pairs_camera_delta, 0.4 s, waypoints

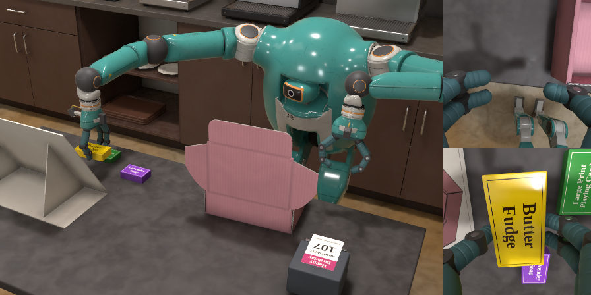R -387 10 1694, -2 87 49, 37 -45 81, 49, tips 0 -32 145, 12 34 147, -12 35 146. L 326 59 1510, -14 96 25, -93 -22 30, 53, tips 0 36 132, 12 -34 134, -12 -34 134. Base. Camera 910, 1 -88 -48

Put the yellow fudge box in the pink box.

R: position x=+46 y=-18 z=-28 rotation rx=+0.1 ry=-7.9 rz=-4.3 grip=-15 thumb thumb_x=+0 thumb_y=+10 thumb_z=-2 index index_x=+0 index_y=-11 index_z=-2 middle middle_x=+0 middle_y=-4 middle_z=+0 | L: position x=+0 y=+0 z=+0 thumb thumb_x=+0 thumb_y=+0 thumb_z=+0 index index_x=+0 index_y=+0 index_z=+0 middle middle_x=+0 middle_y=+0 middle_z=+0 | base forward=+0 left=+0 turn_left=+0.0
